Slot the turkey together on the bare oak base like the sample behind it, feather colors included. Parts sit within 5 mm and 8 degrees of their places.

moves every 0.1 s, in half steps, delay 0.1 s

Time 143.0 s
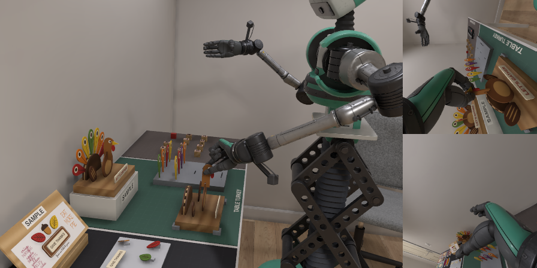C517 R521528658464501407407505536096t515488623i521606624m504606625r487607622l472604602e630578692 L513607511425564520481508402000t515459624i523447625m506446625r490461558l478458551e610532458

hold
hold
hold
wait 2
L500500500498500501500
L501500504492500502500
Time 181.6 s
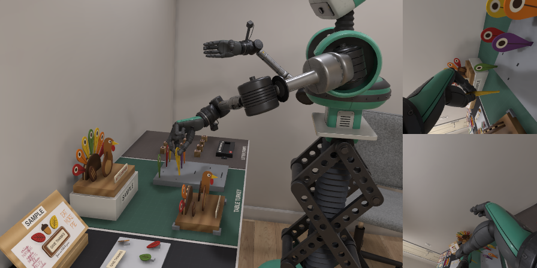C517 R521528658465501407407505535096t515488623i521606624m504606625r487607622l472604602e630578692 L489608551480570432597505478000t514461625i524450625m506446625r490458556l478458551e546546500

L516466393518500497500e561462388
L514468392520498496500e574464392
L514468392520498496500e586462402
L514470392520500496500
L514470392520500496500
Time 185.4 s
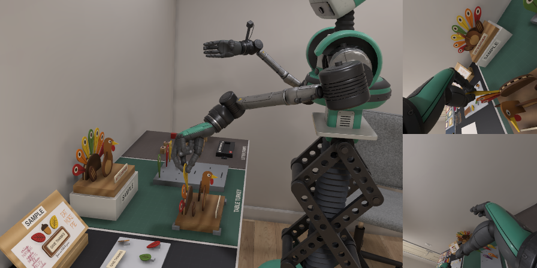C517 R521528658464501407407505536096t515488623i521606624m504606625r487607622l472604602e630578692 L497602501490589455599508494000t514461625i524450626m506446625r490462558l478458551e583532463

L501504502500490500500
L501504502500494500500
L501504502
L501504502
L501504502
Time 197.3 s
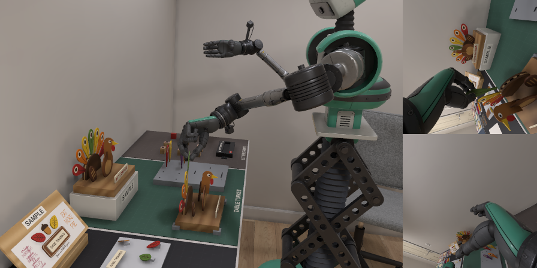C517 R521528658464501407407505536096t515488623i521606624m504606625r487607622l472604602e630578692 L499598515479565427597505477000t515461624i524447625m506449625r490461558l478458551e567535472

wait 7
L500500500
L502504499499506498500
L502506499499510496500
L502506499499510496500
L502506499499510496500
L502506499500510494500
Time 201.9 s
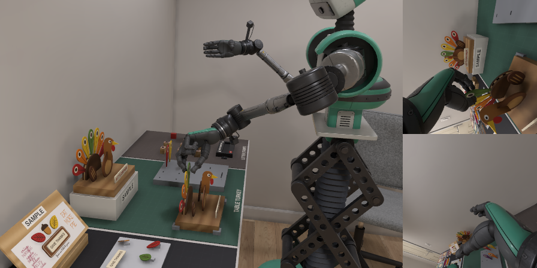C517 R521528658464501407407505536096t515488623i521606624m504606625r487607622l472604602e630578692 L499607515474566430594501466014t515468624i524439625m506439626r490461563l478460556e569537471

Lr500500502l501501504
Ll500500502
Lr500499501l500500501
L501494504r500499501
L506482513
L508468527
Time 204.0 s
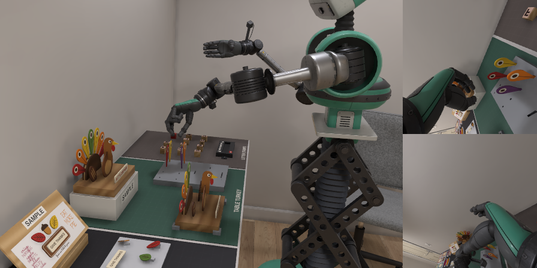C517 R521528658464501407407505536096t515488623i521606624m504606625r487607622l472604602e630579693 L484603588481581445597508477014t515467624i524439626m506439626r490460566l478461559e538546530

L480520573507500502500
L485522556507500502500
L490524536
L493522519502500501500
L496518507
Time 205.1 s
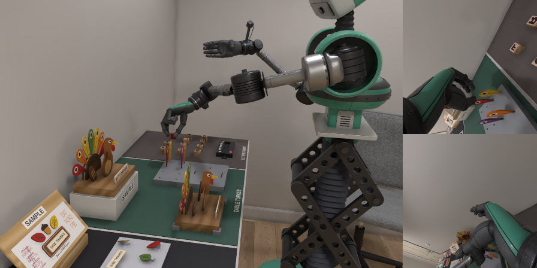C517 R521528658464501407407505536096t515488623i521606624m504606625r487607622l472604602e630578692 L480610605481584449597509479014t515467624i524439626m506439626r490460566l478461559e541550545

L498528501501500496500
L500538500
L500540500
L500534500
L500524500
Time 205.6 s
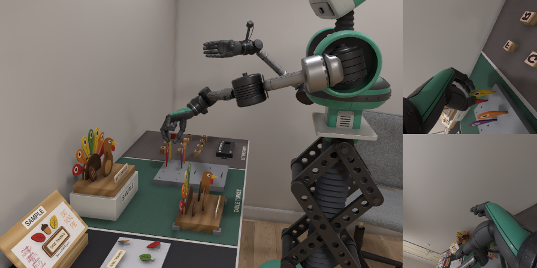C517 R521528658464501407407505536096t515488623i521606624m504606625r487607622l472604602e630578692 L480619605483584449598507479014t515467624i524439626m506439626r490460566l478461559e543554548

L500510500500500500500
hold
L502500499
hold
hold
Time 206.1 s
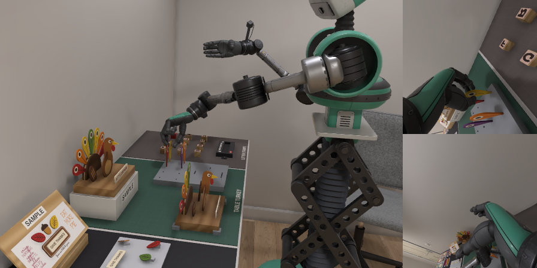C517 R521528658464501407407505536096t515488623i521606624m504606625r487607622l472604602e630578692 L480621605483584449598507479014t515467624i524439626m506439626r490460566l478461559e543555548

hold
Lt500495500i500505500m500506500
hold
Lt500495500i500506500m500506500
Lt500495500i500506500m500506500
Lt500495500i500506500
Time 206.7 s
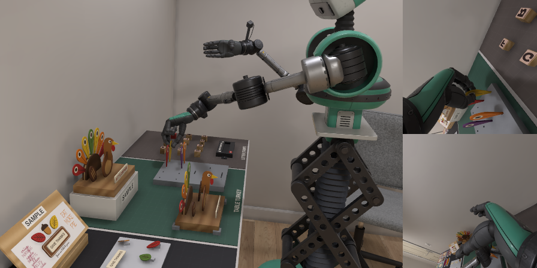C517 R521528658464501407407505536096t515488623i521606624m504606625r487607622l472604602e630578692 L480621605483584449598507479002t515462625i524445626m506446626r490460566l478461559e543555548

Lt500499499i500502499m500501499
Lt501491497i499503498m500503497r500500499l500500499
Lt502484494i498506497m500506496r500500497l501500497
Lt502481492i498508496m499508495
Lr500500497l501499497
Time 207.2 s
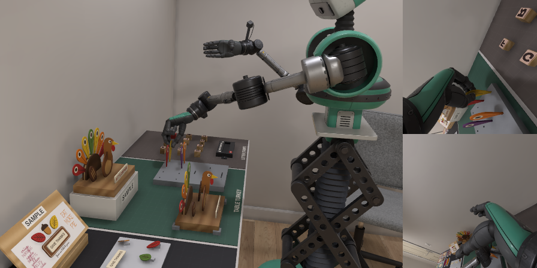C517 R521528658464501407407505536096t515488623i521606624m504606625r487607622l472604602e630578692 L480621605483584449598507479000t515460624i524446625m506447625r490460563l479461557e543555548

Lt502483493i498510496m499509495r500500497l501499498
Lm500509496l500500498
Lr500500497l500500498
hold
Li497509497r500499497l500499498
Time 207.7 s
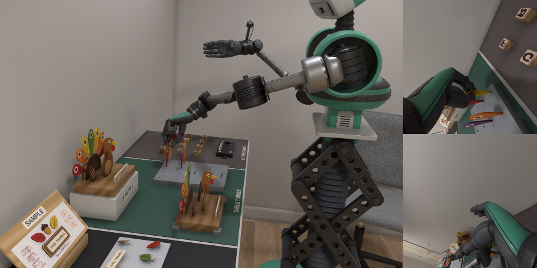C517 R521528658464501407407505536096t515488623i521606624m504606625r487607622l472604602e630578692 L480621605483584449598507479000t515460624i524447625m507447625r491460559l479460554e543555548

hold
hold
Li498509496r499499499l500499499
L500490500
L500476500
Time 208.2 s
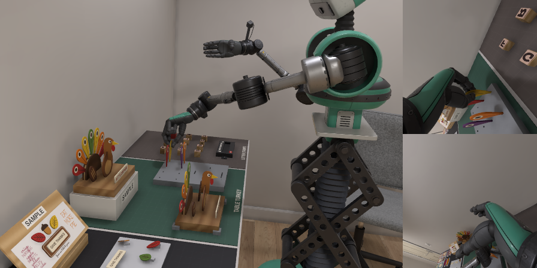C517 R521528658464501407407505536096t515488623i521606624m504606625r487607622l472604602e630578692 L480620605483584449598507479000t515460624i524447625m507447625r490459557l478459552e543555548

L503462489498500501500r500499499l500499499e487478483
L509454472496500501500
L516454447494498500500
L523458422490498501500
L527464407487500500500
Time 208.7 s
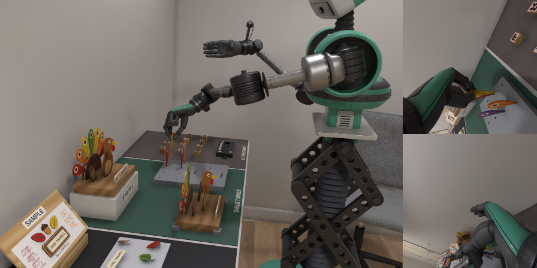C517 R521528658464501407407505535096t515488623i521606624m504606625r487607622l472604602e630578692 L483609595482582445597507479000t515460624i524447625m507447625r490458556l478458551e539549535

L529470400485500500500e495476412
L530476397484498501500e500476416
L532476397482498501500e507478419
L532476397482498501500e514480421
L532476397482498501500e518478422
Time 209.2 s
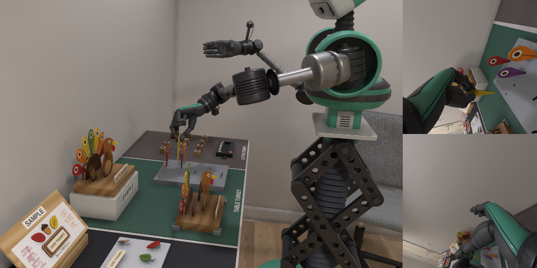C517 R521528658465501407407505535096t515488623i521606624m504606625r487607622l472604602e630578692 L491601567480573434597506478000t515460624i524447625m507447625r490458556l478458551e540543512

L532478397482498501500e523482424
L532480397482500501500e529480423
L527482400484500501500e534478425
L527490407486498502500e538482430
L522498420490498501500
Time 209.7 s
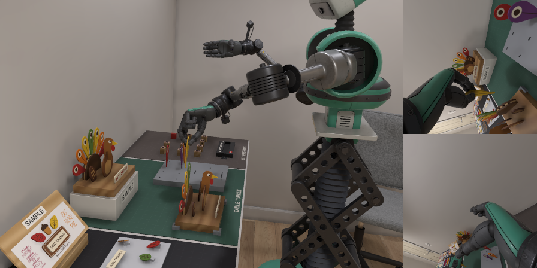C517 R521528658465501407407505535096t515488623i521606624m504606625r487607622l472604602e630578692 L499596540479562424597505477000t515460624i524447625m507447625r490458556l478458551e549538491

L517510437492498500500
L508518456
L503520474498500499500
L501514489
L499506496498500501500
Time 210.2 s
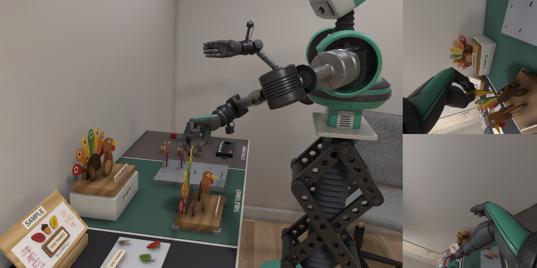C517 R521528658464501407407505536096t515488623i521606624m504606625r487607622l472604602e630578692 L501600529479559422597504477000t515460624i524447625m507447625r490458556l478458551e554538484

L500502500
hold
hold
Lt503482493r500502501
hold
hold
Lr500502501
hold
Lr500502501
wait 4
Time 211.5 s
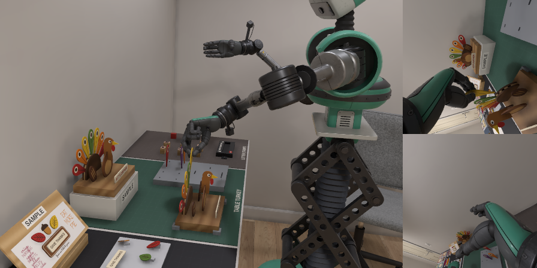C517 R521528658464501407407505536096t515488623i521606624m504606625r487607622l472604602e630578692 L501600529479558422597504477000t515460624i524447625m507447625r490462558l478458551e554538484

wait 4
L500502500
L501506498499500498500
L501508496
L501510496499500496500
L501510496
L501506498
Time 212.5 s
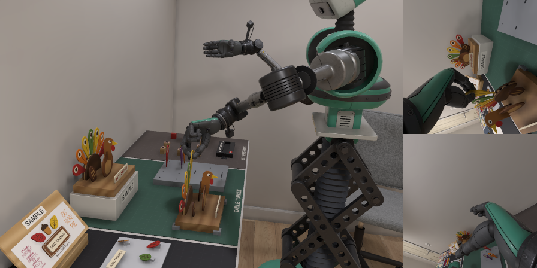C517 R521528658464501407407505536096t515488623i521606624m504606625r487607622l472604602e630578692 L501602528480558421597502477000t515460624i524447625m507447625r490462558l478458551e554539484

L501504498
L499504498
L499504498
L499504498
L499504498
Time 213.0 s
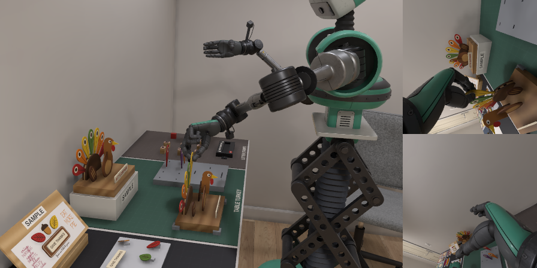C517 R521528658464501407407505536096t515488623i521606624m504606625r487607622l472604602e630578692 L501604527480558421597502477000t515460624i524447625m507447625r490462558l478458551e555539484

L499504498
L501506496
L500510494
L500512494
L500512494
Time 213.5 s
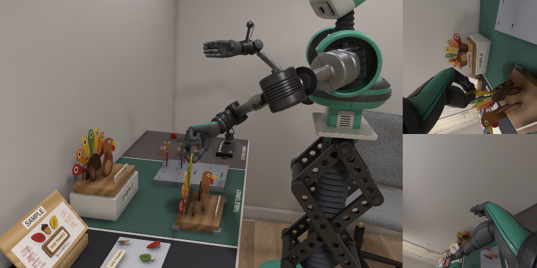C517 R521528658464501407407505536096t515488623i521606624m504606625r487607622l472604602e630578692 L501605527480558421597502477000t515460624i524447625m507447625r490462558l478458551e555540484

L499512496
L498512494
L500512494
L500512494
L499510496
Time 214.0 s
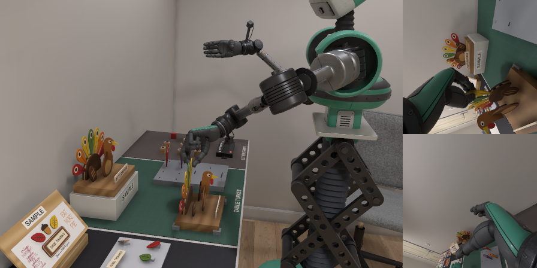C517 R521528658464501407407505536096t515488623i521606624m504606625r487607622l472604602e630578692 L501608526480558421597502477000t515460624i524447625m507447625r490462558l478458551e555541484

hold
L499502498
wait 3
Lt502490497i499505498m499505498
Lt500499500i500501500m500501500
Lt500501500i500499500m500499500
Lt500501500i500498500m500498500
Lt500501500i500498500m500498500
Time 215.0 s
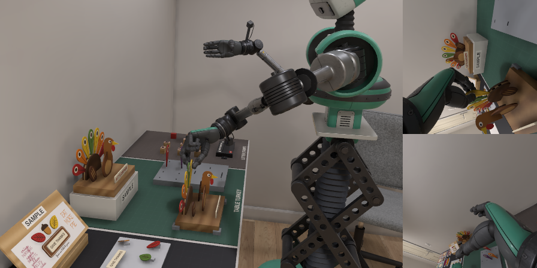C517 R521528658464501407407505536096t515488623i521606624m504606625r487607622l472604602e630578692 L501609525480558421597502477002t515462624i524446625m507446625r490462558l478458551e555541484

Lt500502500i500497500m500497500
Lt500506500i500494500m500494500r500500502l500501501
Lr500499505l501502505
Lt500503500l500502503
Ll500502505
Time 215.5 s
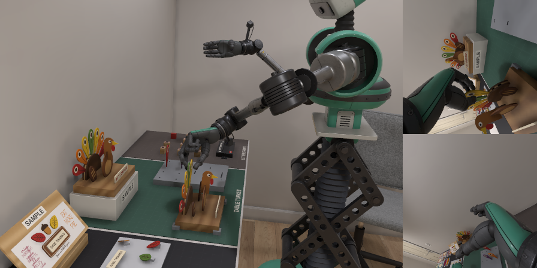C517 R521528658464501407407505536096t515488623i521606624m504606625r487607622l472604602e630578692 L501609525480558421597502477013t515468624i524439625m507439625r490462562l479460554e555541484

Lr500500502l500501504
Lr500500502l501501504
Lr500499501
Lr500499501
L502494506r500499501l500500501
L505484515
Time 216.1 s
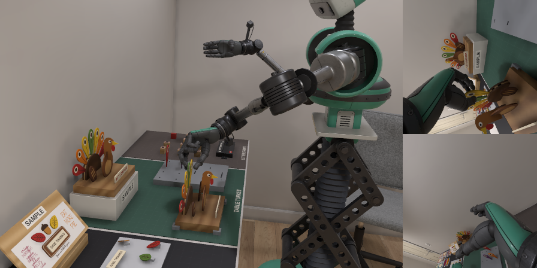C517 R521528658464501407407505536096t515488623i521606624m504606625r487607622l472604602e630578692 L501609525480558421597502477014t515467624i524439625m507439625r490461565l479461559e555541484

L505474530502500499500r500499501e486490515
L505466544504500499500
L504464563508500498500
L497474582516498497500m499500500
L491484595524498495500
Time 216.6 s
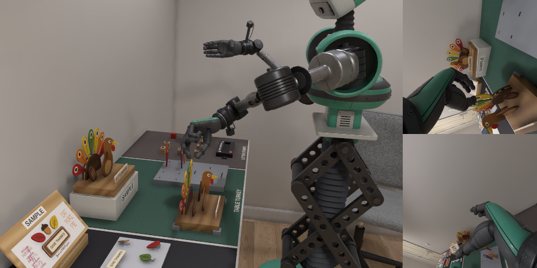C517 R521528658464501407407505536096t515488623i521606624m504606625r487607622l472604602e630578692 L502602538481562424597502477014t515467624i524439625m507439625r490460566l479461560e549540491

L488494600530498495500e470506553
L485498598534500494500
L482500595536500494500
L484502592536500494500
L484502592536500496500
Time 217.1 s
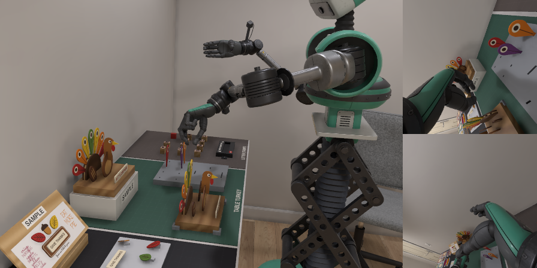C517 R521528658464501407407505536096t515488623i521606624m504606625r487607622l472604602e630578692 L499601565486582445598502480014t515467624i524439625m506439625r490460566l479461560e543543504

L484502594536498496500e487510541
L484504594534498496500e488510543
L486506592530500497500e490514545
L487512581526500496500
L489516568522500498500
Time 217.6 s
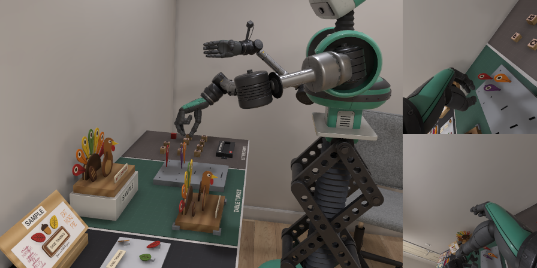C517 R521528658464501407407505536096t515488623i521606624m504606625r487607622l472604602e630579692 L495603591491596472598504482014t515467624i524439625m506439625r490460566l479461560e540547517

L493520552516500499500
L494522535511500501500
L495522518506500500500
L498516507
L500508500
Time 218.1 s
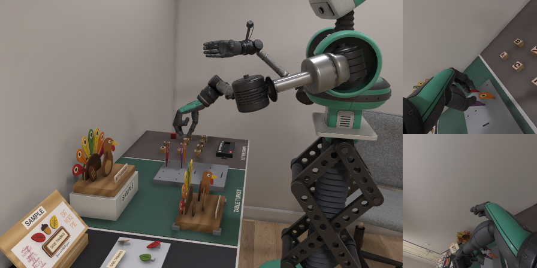C517 R521528658464501407407505536096t515488623i521606624m504606625r487607622l472604602e630578692 L493608602493598483598504483014t515467624i524439625m506439625r490460566l479461560e540551522

L502502499
hold
hold
hold
L502514501501500504500
L502530501502502508500
